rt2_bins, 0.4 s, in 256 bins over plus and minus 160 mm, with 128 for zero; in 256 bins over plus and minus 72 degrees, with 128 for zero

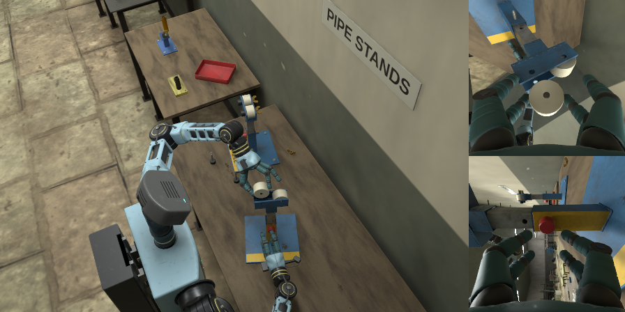R 397 51 883, 18 98 -1, -1 -1 -100, 41, tips 18 -29 131, 19 28 131, -19 29 131, -19 -28 131. L 421 132 1102, 15 -71 -68, 81 -30 50, 95, tips 18 62 131, 19 -49 132, -19 -34 132, -19 33 132. Base. Camera 66 -695 2375, 20 61 -77, 91 -40 -8

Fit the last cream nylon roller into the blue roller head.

0 128 128 128 128 128 128 161 128 128 128 128 128 128 128 128 128 128 128 128 128 128 128 128 128 128 8 128 135 126 128 125 128 128 127 128 128 128 128 128 128 128
